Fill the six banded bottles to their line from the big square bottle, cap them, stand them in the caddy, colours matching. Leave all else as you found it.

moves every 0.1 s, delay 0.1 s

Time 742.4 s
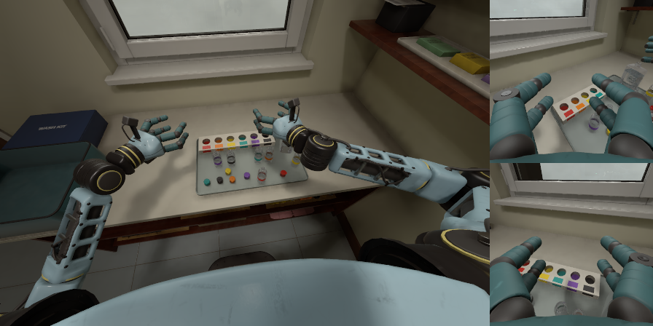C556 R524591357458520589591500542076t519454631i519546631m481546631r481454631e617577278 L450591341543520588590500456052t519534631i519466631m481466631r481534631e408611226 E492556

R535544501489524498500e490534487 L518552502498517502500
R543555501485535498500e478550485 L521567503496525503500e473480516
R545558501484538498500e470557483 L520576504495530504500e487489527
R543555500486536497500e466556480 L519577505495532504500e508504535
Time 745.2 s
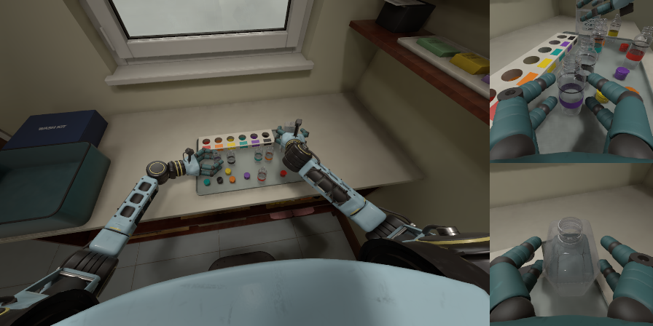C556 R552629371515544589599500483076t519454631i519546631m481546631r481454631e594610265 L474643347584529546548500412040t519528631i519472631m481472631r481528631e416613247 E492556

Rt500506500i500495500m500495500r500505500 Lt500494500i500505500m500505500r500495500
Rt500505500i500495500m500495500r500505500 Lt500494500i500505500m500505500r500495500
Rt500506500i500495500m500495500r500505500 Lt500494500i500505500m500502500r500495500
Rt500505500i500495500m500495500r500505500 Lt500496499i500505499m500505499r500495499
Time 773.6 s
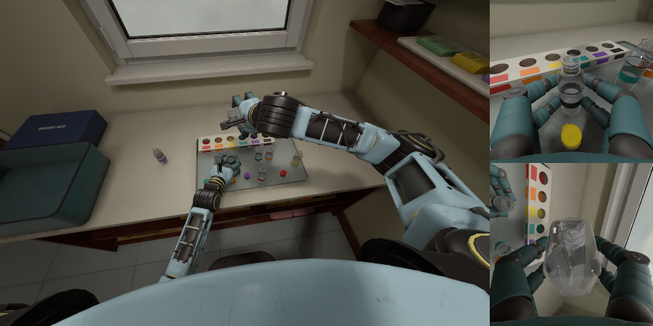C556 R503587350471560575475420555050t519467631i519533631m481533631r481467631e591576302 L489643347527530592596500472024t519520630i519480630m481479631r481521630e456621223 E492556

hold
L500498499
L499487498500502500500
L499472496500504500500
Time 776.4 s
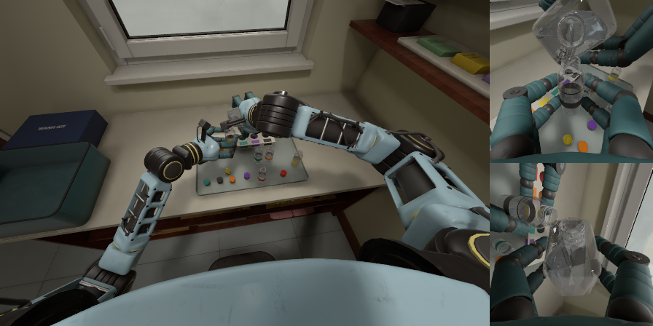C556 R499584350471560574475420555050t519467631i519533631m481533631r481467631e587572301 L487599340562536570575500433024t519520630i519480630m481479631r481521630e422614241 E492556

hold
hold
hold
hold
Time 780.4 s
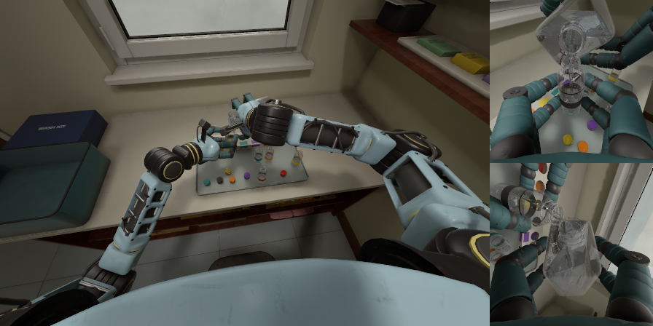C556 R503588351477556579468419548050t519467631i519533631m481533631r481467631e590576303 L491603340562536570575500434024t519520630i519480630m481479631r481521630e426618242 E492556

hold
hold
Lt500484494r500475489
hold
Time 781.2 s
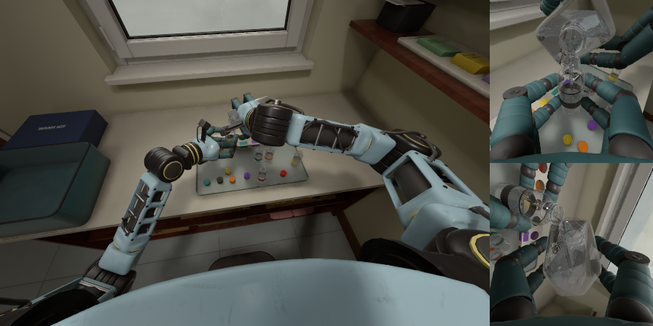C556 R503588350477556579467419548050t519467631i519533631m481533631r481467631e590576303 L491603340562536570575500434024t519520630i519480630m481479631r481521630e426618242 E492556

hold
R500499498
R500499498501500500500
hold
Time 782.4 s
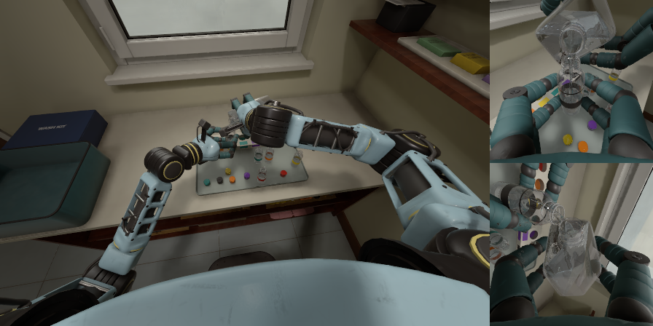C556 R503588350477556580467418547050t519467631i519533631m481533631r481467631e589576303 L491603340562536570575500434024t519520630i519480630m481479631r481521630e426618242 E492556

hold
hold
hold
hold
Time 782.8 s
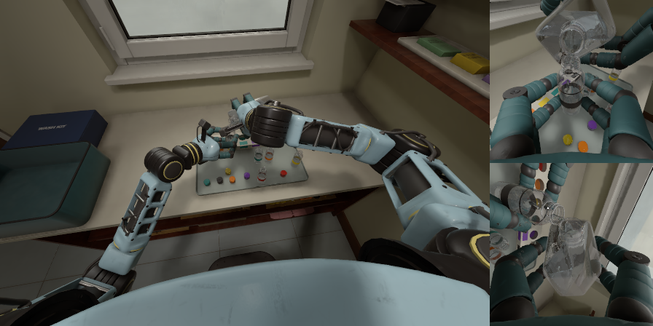C556 R503588350477556580467418547050t519467631i519533631m481533631r481467631e589576303 L491603340562536570575500434024t519520630i519480630m481479631r481521630e426618242 E492556

hold
hold
hold
R500498499501500499500
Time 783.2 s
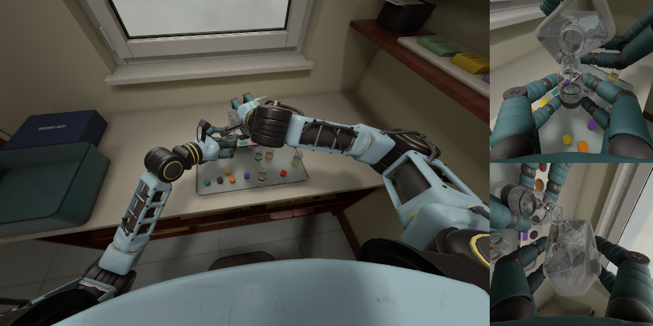C556 R503588350477556580467418547050t519467631i519533631m481533631r481467631e589576303 L491603340562536570575500434024t519520630i519480630m481479631r481521630e426618242 E492556

hold
hold
hold
hold
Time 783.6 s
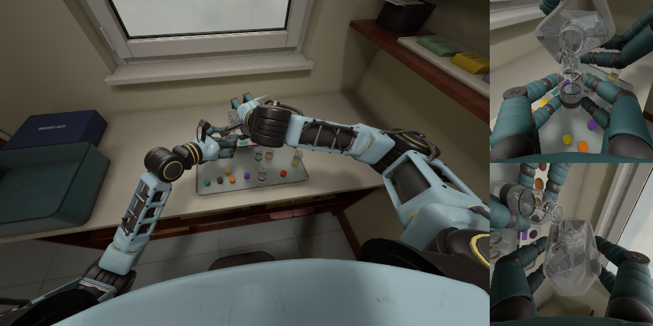C556 R503587351478555580466418547050t519467631i519533631m481533631r481467631e589576303 L491603340562536570575500434024t519520630i519480630m481479631r481521630e426618242 E492556

hold
R499498498
hold
hold
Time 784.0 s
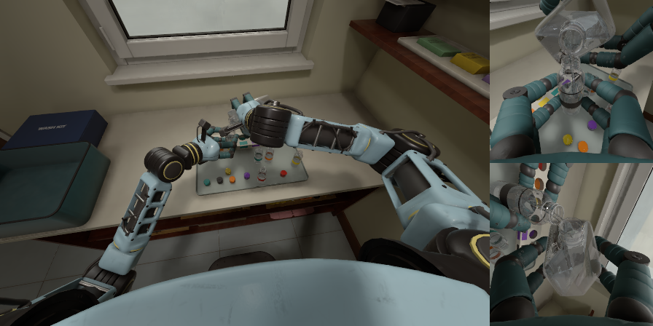C556 R503587350478555580466418547050t519467631i519533631m481533631r481467631e589576303 L491603340562536570575500434024t519520630i519480630m481479631r481521630e426618242 E492556

R500499498
hold
hold
hold
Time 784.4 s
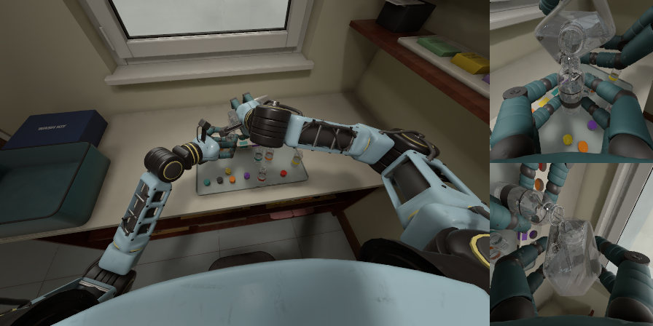C556 R503587350478555580466418547050t519467631i519533631m481533631r481467631e589576303 L491603340562536570575500434024t519520630i519480630m481479631r481521630e426618242 E492556

hold
hold
hold
hold
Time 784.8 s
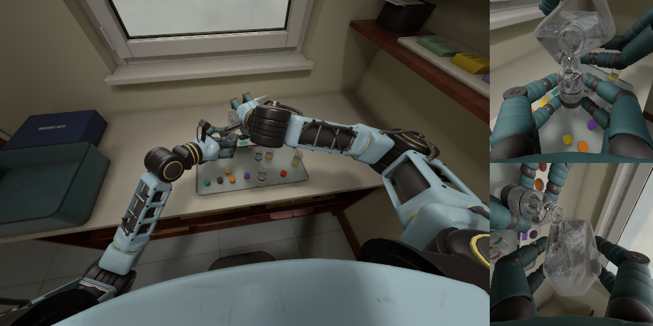C556 R503587350478555580466418547050t519467631i519533631m481533631r481467631e589576303 L491603340562536570575500434024t519520630i519480630m481479631r481521630e426618242 E492556

hold
hold
hold
hold
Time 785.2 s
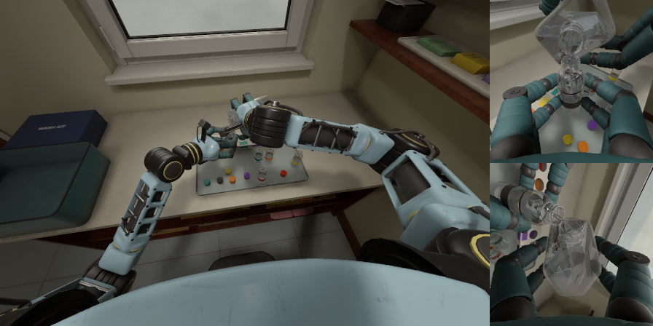C556 R503587350478555580466418547050t519467631i519533631m481533631r481467631e589576303 L491603340562536570575500434024t519520630i519480630m481479631r481521630e426618242 E492556

hold
R500499498499500502500e503497500
R500500498497500504500
R500501498496500505500
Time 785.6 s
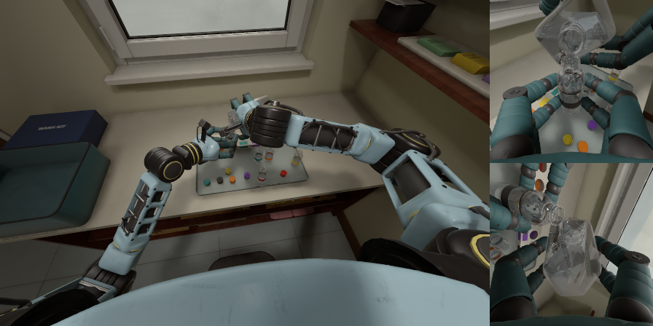C556 R503588350477556580466418547050t519467631i519533631m481533631r481467631e589576303 L491603340562536570575500434024t519520630i519480630m481479631r481521630e426618242 E492556

R499501498496500504500
R499501498497500503500
hold
hold
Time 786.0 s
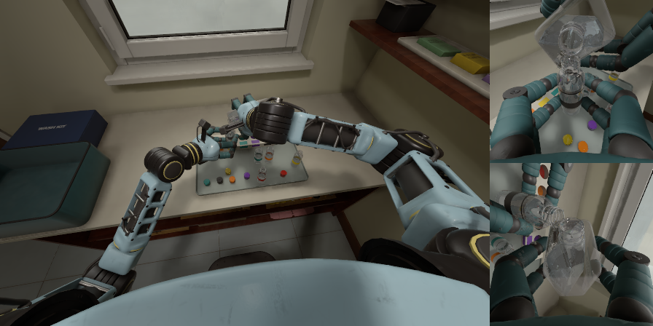C556 R503588350474558577471419552050t519467631i519533631m481533631r481467631e590576302 L491603340562536570575500434024t519520630i519480630m481479631r481521630e426618242 E492556

hold
hold
hold
hold
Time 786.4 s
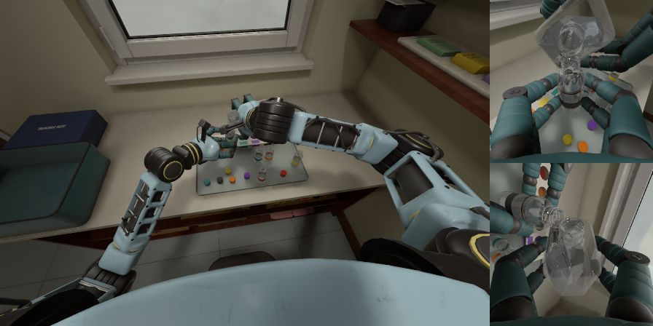C556 R503589350474559577471419552050t519467631i519533631m481533631r481467631e590576302 L491603340562536570575500434024t519520630i519480630m481479631r481521630e426618242 E492556

hold
hold
hold
hold
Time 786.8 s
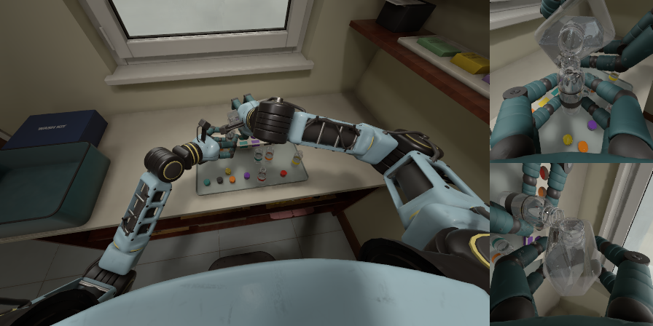C556 R503589350474559577471419552050t519467631i519533631m481533631r481467631e590576302 L491603340562536570575500434024t519520630i519480630m481479631r481521630e426618242 E492556

hold
hold
R500494498 L493504493
R500491498 L484510488500499500500
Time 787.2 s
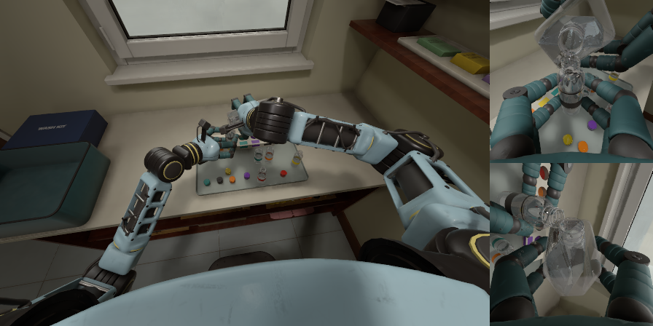C556 R503588350474558577471419552050t519467631i519533631m481533631r481467631e590576302 L491603340562536570575500434024t519520630i519480630m481479631r481521630e426618242 E492556

L471518488500496500500
R499495498 L460524492500492500500
L451530499500487500500
L445534504500483501500
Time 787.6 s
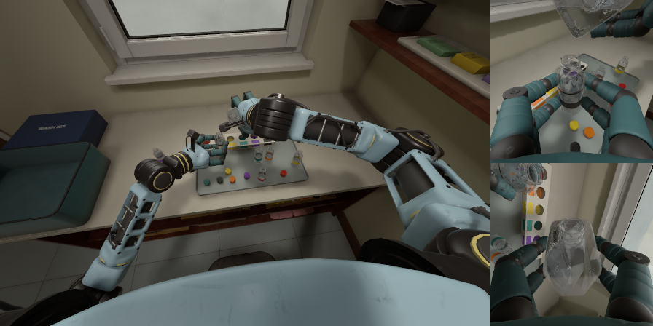C556 R503586350474558577471419552050t519467631i519533631m481533631r481467631e590575303 L481609337558536573578500438024t519520630i519480630m481479631r481521630e421618234 E492556

L441536508500480501500
L440537509500478501500
L439537509501477500500
L440537509501477500500
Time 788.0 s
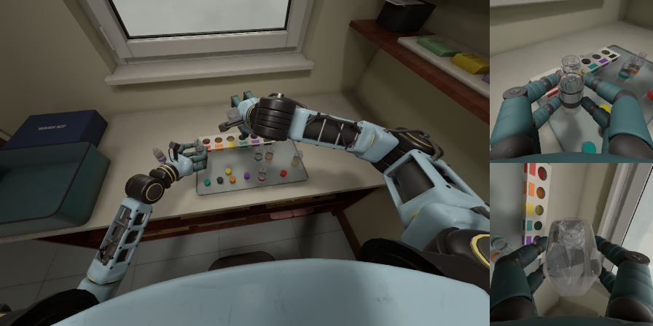C556 R503586350474558577471419552050t519467631i519533631m481533631r481467631e590575303 L461621341540537584590500457024t519519630i519480630m481479631r481521630e420617223 E492556

L444536509502480500500
L450536509501483500500
L462535509501488500500
L474532509501492500500
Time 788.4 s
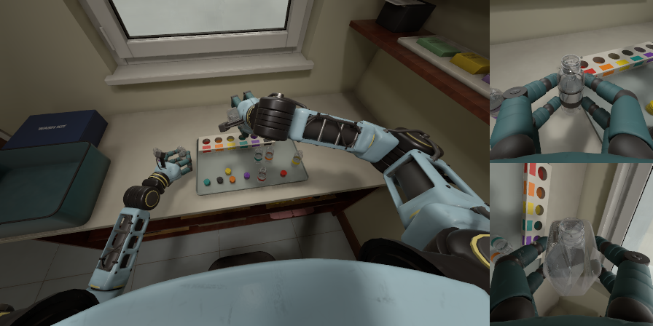C556 R503586350474558577471419552050t519467631i519533631m481533631r481467631e590575303 L442634344521535591597500478024t519519630i519480630m481479631r481521630e423618218 E492556

L486526509
L494520507500498501500
L499512504
hold
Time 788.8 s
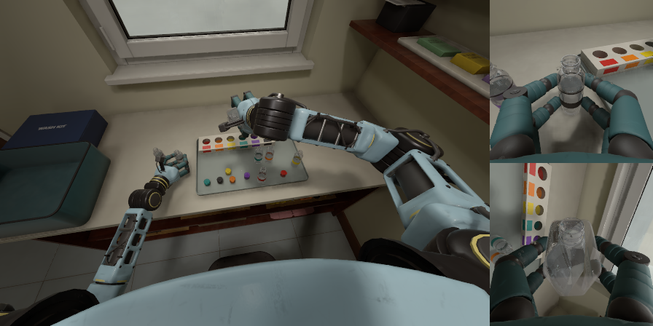C556 R503586350474559577471419552050t519467631i519533631m481533631r481467631e590575303 L437643347516534592598501482024t519519630i519480630m481479631r481521630e424618220 E492556

hold
hold
hold
hold
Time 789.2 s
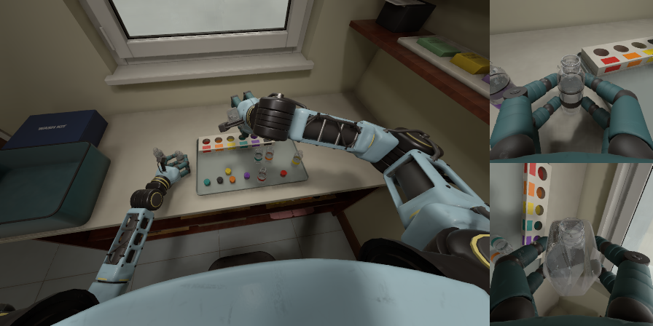C556 R503586350474558577471419552050t519467631i519533631m481533631r481467631e590575303 L437644348516535592598501483024t519519630i519480630m481479631r481520630e424618220 E492556

hold
hold
hold
hold
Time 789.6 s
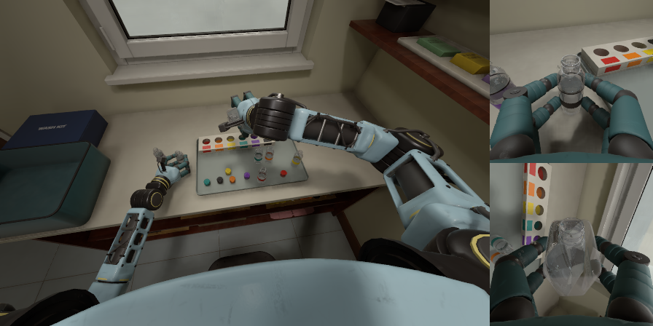C556 R503586350474558577471419552050t519467631i519533631m481533631r481467631e590575303 L437644348516535592598501483024t519519630i519480630m481479631r481520630e424618220 E492556

R501490499499500502500 Lt500488496i500519493m500520493r500481493
R501481499497500504500 L500499498t500496499i500507498m500507498r500493498
R501475499495500506500 Lt500501500i500499500m500499500r500501500
R500474499494500506500 L499498496t500503500i500497500m500497500r500503500
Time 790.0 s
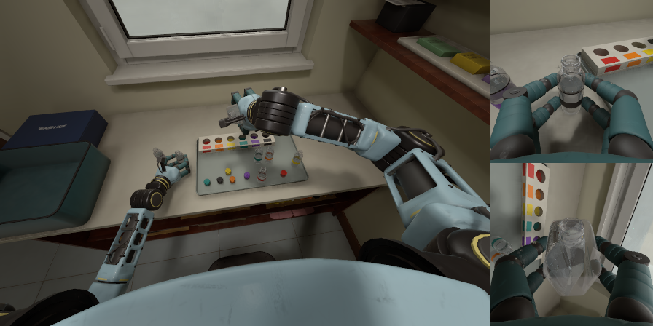C556 R503583350472560575474420554050t519467631i519533631m481533631r481467631e590574303 L437644348516535592598501483025t519520630i519479630m481478631r481521631e424618220 E492556

R500477499495500506500 L498494486t500505500i500495500m500495500r500505500
R500482499496500504500 L496490474t500512500i500488500m500488500r500512500
R500488498 L498485463t500512500
L503483459500501500500t500508500i500492500m500493500r500508500e493487462
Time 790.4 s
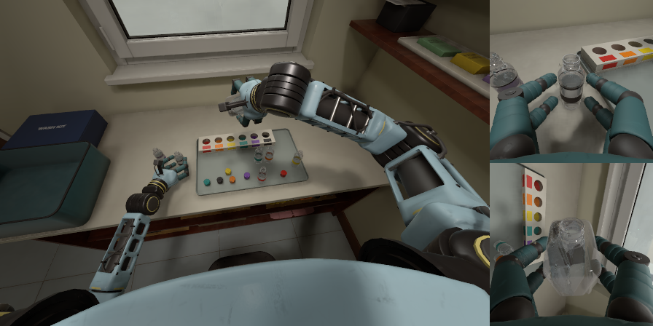C556 R498573349468563571479422559050t519467631i519533631m481533631r481467631e586568303 L432638341516535592598501483042t519529630i519471631m481471631r481529631e419614216 E492556

L515484466500505500500r500503500e492488471
L529488478499509500500t499500501e490492486
L548492495499516500500
L562495509499523500500
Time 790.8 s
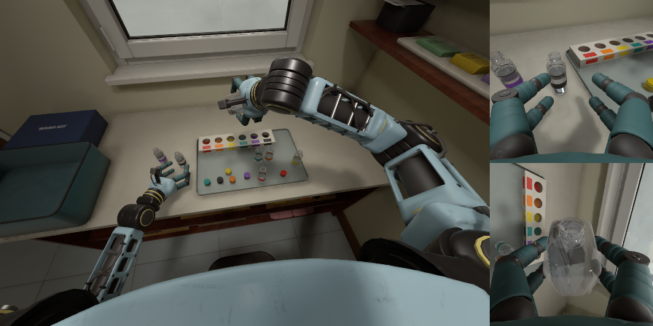C556 R502576350468563571479422559050t519467631i519533631m481533631r481467631e590572305 L442637332522536591597501477052t519534631i519466631m481466631r481534631e422614206 E492556

R501499499 L572498518499531499500
L576499521499536499500
L575501521500539499500
L572502521500539499500e477479589
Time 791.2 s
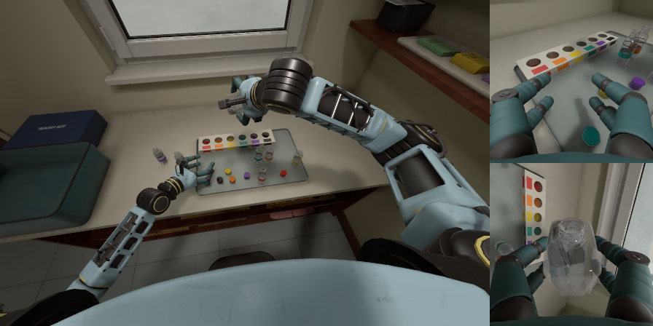C556 R502575350468563571479422559050t519467631i519533631m481533631r481467631e589572305 L464636337548536580586500449052t518534631i519466631m481466631r481534631e411613221 E492556

L569503522501537498500
L570501522503535497500
L568500520504529496500
L561502517503523496500
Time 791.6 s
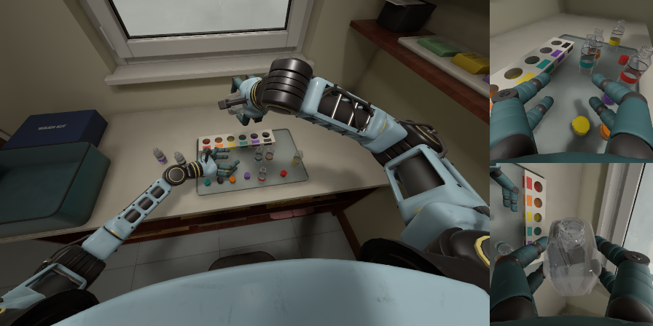C556 R499572349468563571479422559050t519467631i519533631m481533631r481467631e586568303 L486634343578534553557499418052t518534631i519466631m481466631r481534631e406605247 E492556

L547505512502516497500
L533506508502510499500
L519504504501505500500
hold
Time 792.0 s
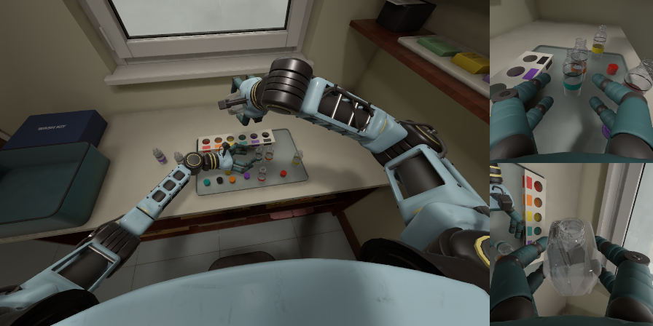C556 R498572349468563571479422559050t519467631i519533631m481533631r481467631e585568303 L504636348589529535536500407052t518534631i519466631m481466631r481534631e421607260 E492556

hold
hold
hold
hold
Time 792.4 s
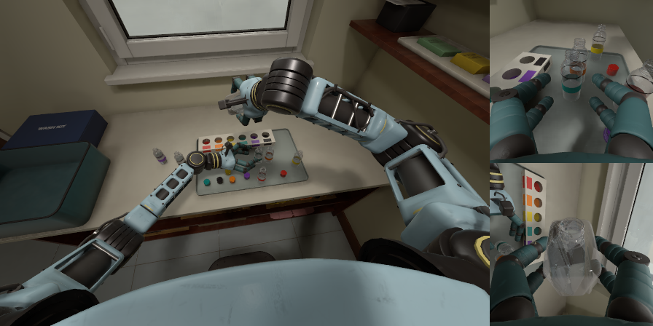C556 R498572349468563571479422559050t519467631i519533631m481533631r481467631e585568303 L505636349589530534536500407052t518534631i519466631m481466631r481534631e423606262 E492556

hold
hold
hold
hold
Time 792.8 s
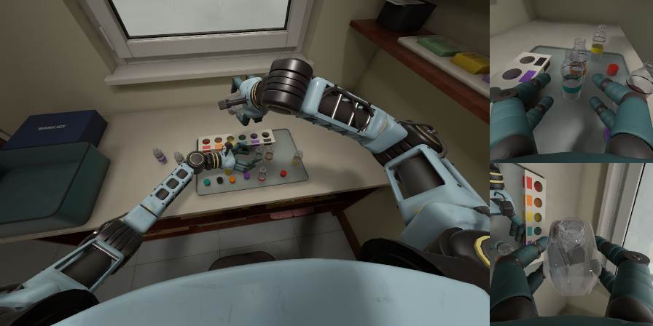C556 R498572349468563571479422559050t519467631i519533631m481533631r481467631e585568303 L505636349589530534536500407052t518534631i519466631m481466631r481534631e423606262 E492556

hold
hold
L508502502t500495500i500505501m500505500r500495500
L517505505
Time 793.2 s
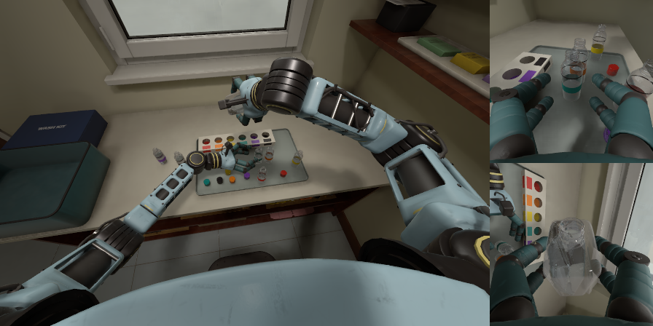C556 R498572349468563571479422559050t519467631i519533631m481533631r481467631e585568303 L505636349589530534536500407052t518534631i519466631m481466631r481534631e423606262 E492556

L522506507
L520505506t500497499i500504499m500504499r500496499
L513503503t500493498i500509498m500509498r500491498
L506501501t501500500i500501500m500501500r500499500
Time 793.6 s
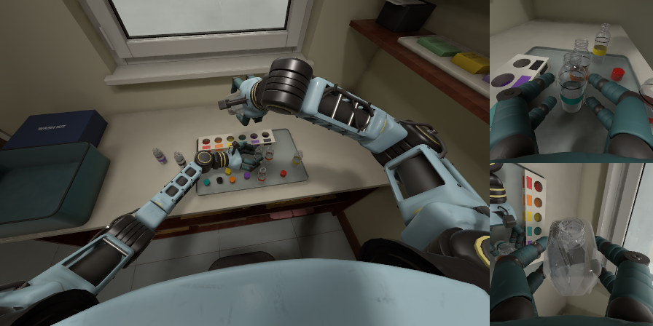C556 R498572349468563571479422559050t519467631i519533631m481533631r481467631e585568303 L512639351589529534535500407041t518528631i519471631m481472631r481528631e429606265 E492556

Lt500502501
Lm500496501
hold
hold
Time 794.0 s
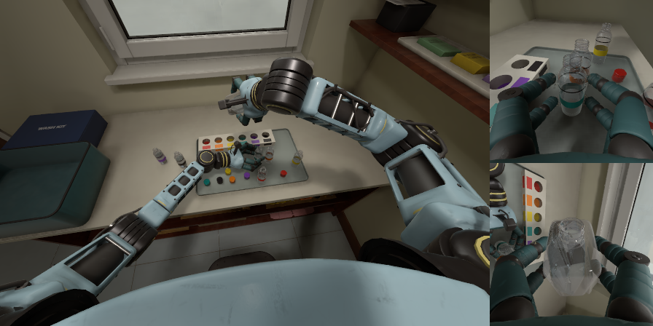C556 R498572349468563571479422559050t519467631i519533631m481533631r481467631e585568303 L513639351589530534536500407040t518529631i519472631m481472631r481527631e431606265 E492556

hold
hold
hold
hold
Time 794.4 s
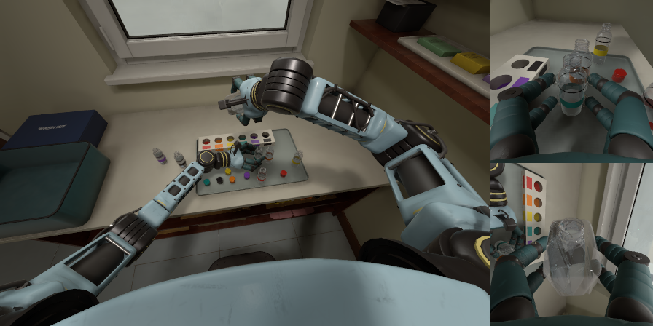C556 R498572349468563571479422559050t519467631i519533631m481533631r481467631e585568303 L513639351589530534536500407041t518529631i519472631m481472631r481528631e431606265 E492556

Lt500498500i500501500m500501500r500499500
Lt500494500i500505500m500505500r500496500
hold
Lt500494500i500505500m500505500r500496500
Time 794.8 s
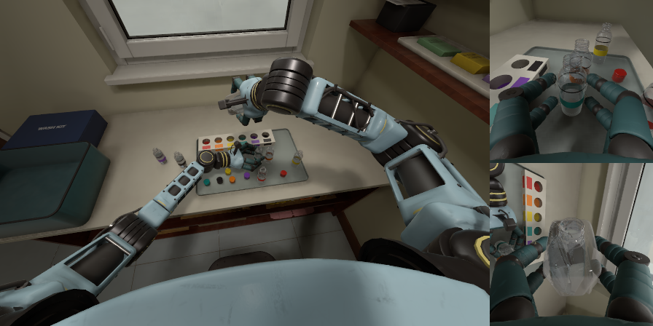C556 R498572349468563571479422559050t519467631i519533631m481533631r481467631e585568303 L513639351589530534536500407038t518527631i519473631m481473631r481527631e431606265 E492556

Lt500494500i500505500m500505500r500496500
Lt500499499i500505500m500505500r500496500
Lt500498499i500501500m500501500r500500501
Lt500492497i500511496m500511497r500490497
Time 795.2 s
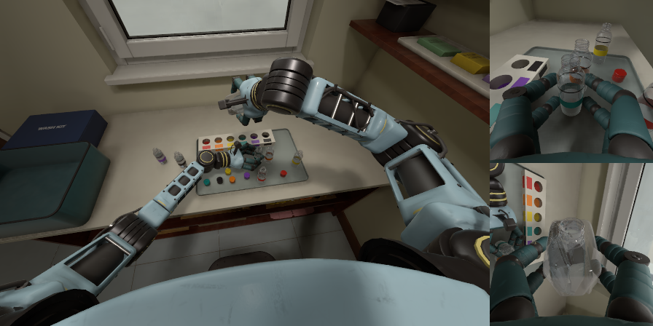C556 R498572349468563571479422559050t519467631i519533631m481533631r481467631e585568303 L513639351589530534536500407029t518522631i519477632m481477631r481523631e431606265 E492556

Lt500484495i500520492m500520493r500480493
Lt500481493i500527489m500526489r500474489
Li500525490
Lm500525489
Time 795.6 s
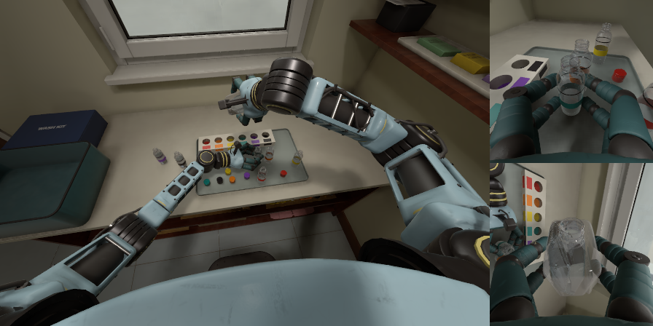C556 R498572349468563571479422559050t519467631i519533631m481533631r481467631e585568303 L513639351589530534536500407023t518519630i519480630m481479631r481521630e431606265 E492556

hold
Lt500484494
hold
R500504499502500499500
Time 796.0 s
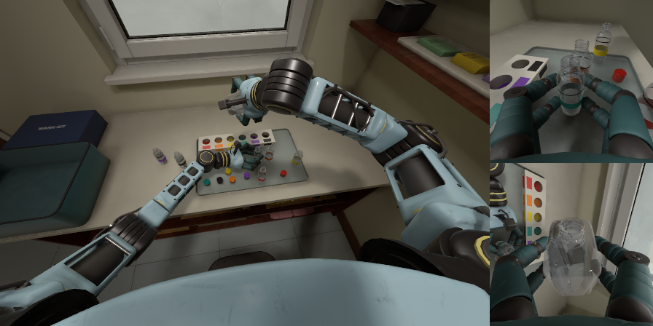C556 R498572349468563571479422559050t519467631i519533631m481533631r481467631e585568303 L513639351589530534536500407023t518519630i519480630m481479631r481521630e431606265 E492556

R500512499504500497500
R500519499506500495500 L498492498500499500500
R499522498507500493500 L495479496500498500500
R499521498506500493500 L484466491500494501500
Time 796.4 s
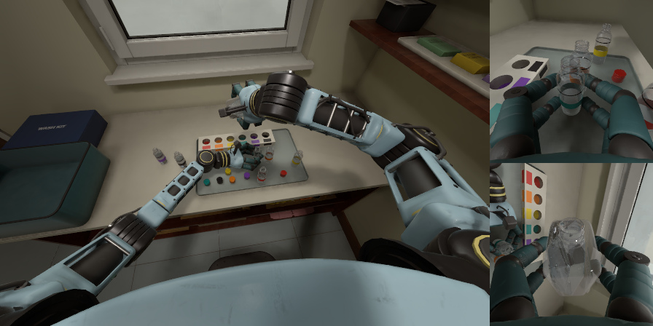C556 R499576349470561574476420556050t519467631i519533631m481533631r481467631e586569303 L513638351589530534536500407023t518519630i519480630m481479631r481521630e430606265 E492556

R499517497505500494500 L471456483499488502500
R499512497e501501499 L461451476498481503500
R499505497502500498500 L457447471498477502500
R500501498 L457446471498476501500
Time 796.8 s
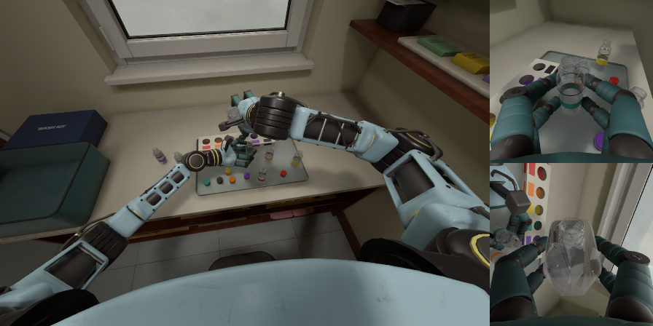C556 R498582349474558577472419552050t519467631i519533631m481533631r481467631e586572302 L502624346581534548551500414023t518519630i519480630m481479631r481521630e415604260 E492556

L458447473499476501500
L463453480500479501500
L471460488500485501500
L484468497500491501500
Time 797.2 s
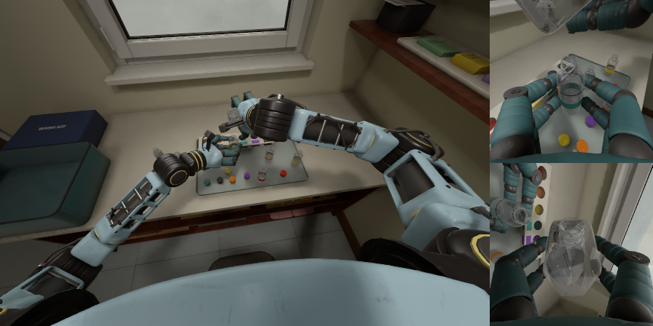C556 R503587350474558577471419551050t519467631i519533631m481533631r481467631e590575303 L493611339566536566571500430023t518519630i519480630m481479631r481521630e409609247 E492556

L498477504
L504485507
L505492504
hold
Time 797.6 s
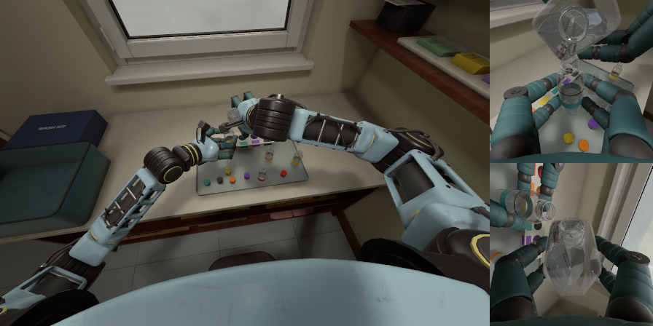C556 R499583349474558577471419552050t519467631i519533631m481533631r481467631e586571302 L487600340562537569575500433023t518519630i519480630m481479631r481521630e406606247 E492556

R500498498
hold
hold
hold
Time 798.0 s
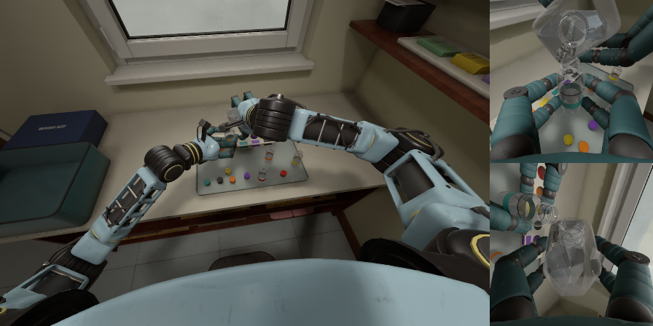C556 R503587350474558577471419551050t519467631i519533631m481533631r481467631e590575303 L491603341562537569575500433023t518519630i519480630m481479631r481521630e411610248 E492556

hold
hold
hold
hold
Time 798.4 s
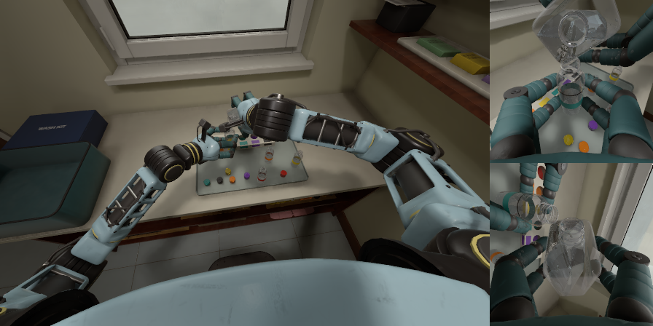C556 R499583349474558577471419552050t519467631i519533631m481533631r481467631e586571302 L487599340562537569575500433023t518519630i519480630m481479631r481521630e407606247 E492556

hold
hold
hold
R499502498503500498500
